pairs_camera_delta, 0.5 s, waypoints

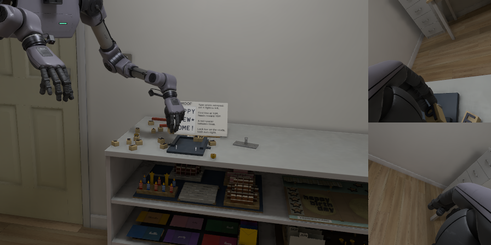R -374 -84 1080, -3 97 26, 82 18 -55, 96, tips 15 -12 123, 26 105 124, 5 106 125, -16 106 122, -40 102 103. L -59 27 1679, -4 97 26, -41 -25 88, 27, tips 15 -25 124, 22 -67 125, 5 -68 125, -12 -42 57, -28 -39 51. Base. Camera 558, 4 -96 -26

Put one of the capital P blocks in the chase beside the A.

R: position x=+1 y=+0 z=+0 rotation rx=+0.1 ry=+0.0 rz=+0.0 thumb thumb_x=+0 thumb_y=+0 thumb_z=+0 | L: position x=+1 y=+0 z=+0 rotation rx=+0.1 ry=+0.0 rz=+0.0 grip=-15 thumb thumb_x=+1 thumb_y=-8 thumb_z=-1 index index_x=+0 index_y=+5 index_z=-1 middle middle_x=+0 middle_y=+4 middle_z=-2 ring ring_x=+0 ring_y=+0 ring_z=+0 little little_x=+0 little_y=+0 little_z=+1 | base forward=+104 left=-34 turn_left=+9.5
